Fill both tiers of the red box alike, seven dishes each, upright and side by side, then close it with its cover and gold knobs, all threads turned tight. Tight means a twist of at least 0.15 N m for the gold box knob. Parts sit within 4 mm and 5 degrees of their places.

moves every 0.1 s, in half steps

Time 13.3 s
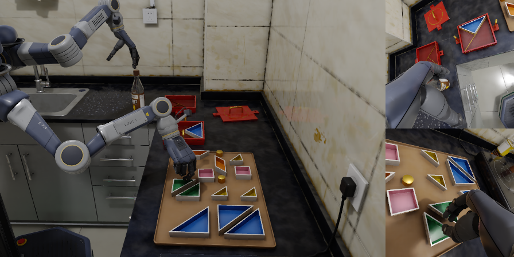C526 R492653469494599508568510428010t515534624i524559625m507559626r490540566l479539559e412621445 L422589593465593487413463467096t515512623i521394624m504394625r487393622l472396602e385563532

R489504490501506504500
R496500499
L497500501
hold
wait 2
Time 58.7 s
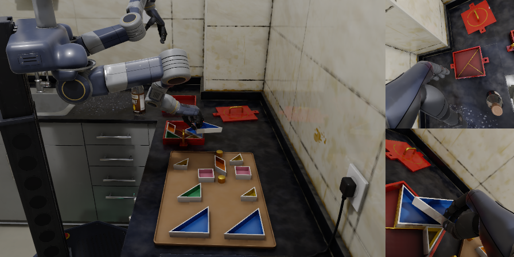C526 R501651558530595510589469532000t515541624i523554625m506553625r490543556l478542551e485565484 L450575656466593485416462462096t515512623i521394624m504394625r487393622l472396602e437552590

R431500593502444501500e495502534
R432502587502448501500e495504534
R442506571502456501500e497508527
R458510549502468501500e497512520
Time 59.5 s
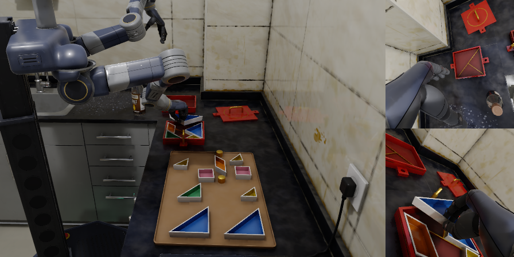C526 R486653579523595522568468566000t515541624i523554625m506553625r490543556l478542551e484567493 L450575656466593485416462462096t515512623i521394624m504394625r487393622l472396602e437552591

hold
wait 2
R499498496t501517493
R499498496500500500500
hold
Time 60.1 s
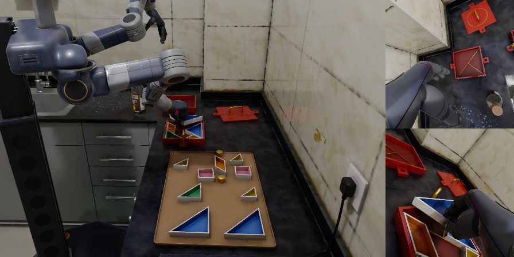C526 R486653579523595522569468565000t515541624i523554625m506553625r490543556l478542551e484567493 L450575656466593485416462462096t515512623i521394624m504394625r487393622l472396602e437552591

hold
R498506499504492495500
R496514499507486492500e507538479
R497524497504490493500e508554477
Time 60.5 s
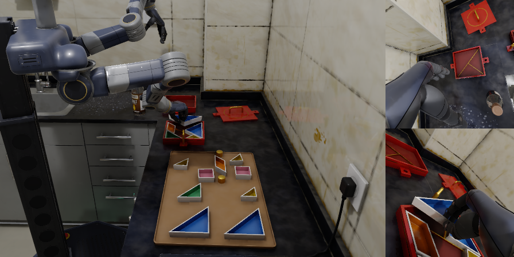C526 R486655579525594525564465568000t515541624i523554625m506553625r490543556l478542551e485570490 L450575656466593484416462462096t515512623i521394624m504394625r487393622l472396602e437552591

R499528497
R500528500
R497526501502500501500
R498520499
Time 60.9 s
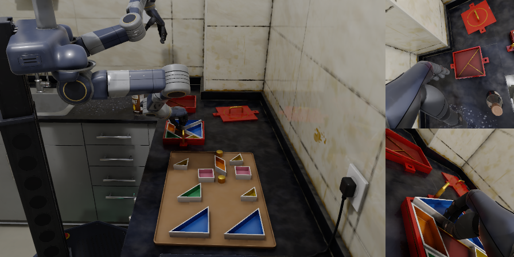C526 R486661579525593526562464569000t515541624i523554625m506553625r490543556l478542551e485578489 L450575656466593485416462462096t515512623i521394624m504394625r487393622l472396602e437552591

R501514498
R499510497
R497504497
hold
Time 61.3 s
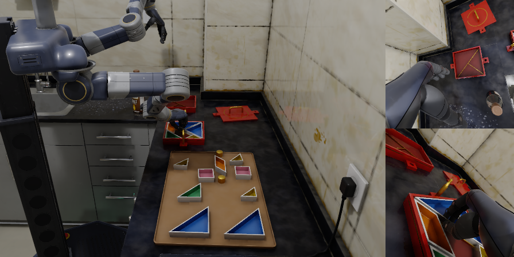C526 R486663579525593527563463569000t515541624i523554625m506553625r490543556l478542551e485581489 L450575656466593485416462462096t515512623i521394624m504394625r487393622l472396602e437552591

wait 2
R499500497t501513496i499494498m500492496
Rt500504499i500498500m500497499
Rt500499500i500501500m500501500
R498500499t500498500i500502500m499502500
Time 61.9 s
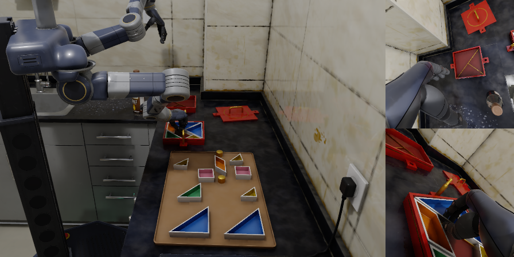C526 R486664579525593527563463569001t515539624i523556626m506555626r490543556l478542551e485581489 L450575656466593485416462462096t515512623i521394624m504394625r487393622l472396602e437552591

Rt500497499i500503499m500503499
Rt500497500
Rm500502500
hold
Rt500498500
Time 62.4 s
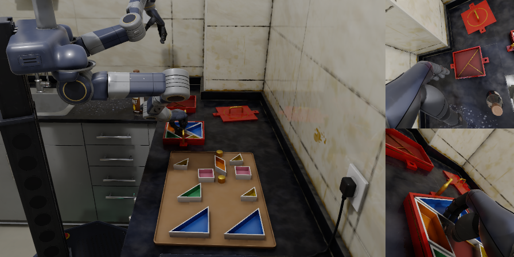C526 R486664579525593527563463569006t515537624i523558625m506557625r490543556l478542551e485581489 L450575656466593485416462462096t515512623i521394624m504394625r487393622l472396602e437552591

Ri500499500
R498494499
R498478499e501476504
R502460494500504500500m500501500r500499501l500499501
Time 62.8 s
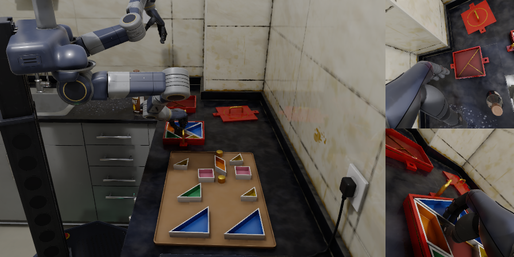C526 R486662579525593527563463569007t515535624i523557625m506557625r490543556l478542551e485579489 L450575656466593485416462462096t515512623i521394624m504394625r487393622l472396602e437552591

R517448480497524503500i500501500r500499502
R532448462494546506500i500502501m500501500r500498506l501498505
R543464447492558510500m501501500r500499504l501499504e499470502
R554480436492566512500r500499506e499484502
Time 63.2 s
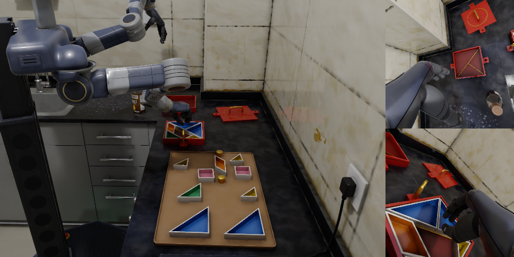C526 R492652571527595516582469549009t515535624i523559626m506559625r490541561l478540555e485572489 L450575656466593484416462462096t515512623i521394624m504394625r487393622l472396602e437552591

R562490430494568513500t500499501r500499505l501499503e500500494
R561498428495568513500e502512488
R562498428498568512500l501499502e503510486
R563498426500570513500r500500501l500500502e503508486
